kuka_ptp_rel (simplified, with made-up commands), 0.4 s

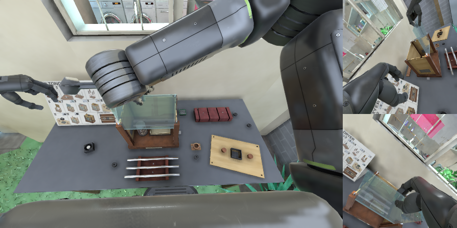R joints 119 0 -97 114 73 -89 113, 351 96 403, 11 -1 -99, 99 3 11, 0, tips 14 39 124, 23 54 125, 6 53 126, -10 43 56, -22 42 51. L joints 93 94 -87 94 131 -69 -61, 379 449 372, 12 -17 -98, -56 80 -20, 40, tips 15 -19 124, 24 -74 126, 6 -74 125, -10 -40 66, -22 -39 60. Torso joints 370. Base. Head -2 54. Camera 66 1 713, 59 -2 -81, -3 -100 0

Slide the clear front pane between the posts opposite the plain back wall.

R: PTP_REL {A1 -7.36, A2 -1.67, A3 -4.24, A4 1.57, A5 -8.16, A6 -0.81, A7 4.43}
L: PTP_REL {A1 0.01, A2 -0.03, A3 0.02, A4 0.02, A5 -0.04, A6 0.00, A7 0.07}
